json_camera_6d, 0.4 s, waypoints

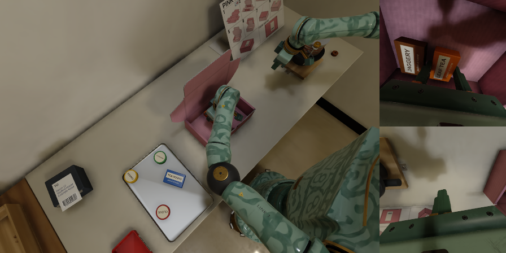R 373 -264 851, -9 28 96, -60 75 -27, 0. L 108 -53 887, -11 23 97, -74 63 -24, 51. Base. Camera 827, -3 -39 -92
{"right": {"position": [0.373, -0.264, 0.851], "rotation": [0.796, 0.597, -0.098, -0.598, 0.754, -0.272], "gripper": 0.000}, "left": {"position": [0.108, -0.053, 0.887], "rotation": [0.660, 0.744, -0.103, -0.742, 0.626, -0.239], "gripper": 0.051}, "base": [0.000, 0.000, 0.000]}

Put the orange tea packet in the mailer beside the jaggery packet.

{"right": {"position": [0.373, -0.264, 0.852], "rotation": [0.797, 0.597, -0.098, -0.598, 0.754, -0.272], "gripper": 0.000}, "left": {"position": [0.108, -0.049, 0.894], "rotation": [0.661, 0.743, -0.107, -0.742, 0.626, -0.238], "gripper": 0.066}, "base": [0.000, 0.000, 0.000]}
